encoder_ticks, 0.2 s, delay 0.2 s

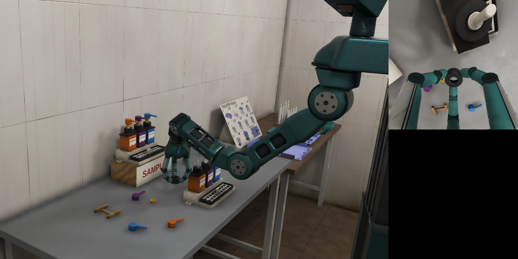R joints 15 38 78 -29 -87 -137, 582 -193 105, 0 0 -100, -43 91 0, 30, tips 0 -22 152, 21 12 152, -20 12 152. Torso joints 717. Base. Camera 155 1141 702, 25 -93 -28, -96 -28 6
2223,2480,2931,1716,1056,495,30,0,-22,152,21,12,152,-20,12,152,717,0,0,2048

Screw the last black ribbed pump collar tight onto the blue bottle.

2252,2502,2994,1730,993,432,15,0,-12,148,7,5,146,-5,4,145,717,0,0,2048
